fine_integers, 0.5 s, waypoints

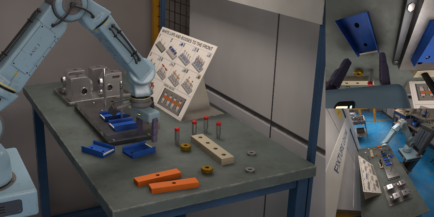R 552 46 55, 1 0 -100, -21 98 0, 69. Base. Camera -53 -1456 707, 39 86 -33, 91 -41 0
55185,4552,5517,-3300,31173,-13,6853,0,0,0

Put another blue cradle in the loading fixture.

54724,3994,1444,-3268,31155,-43,6853,-1,-1,0
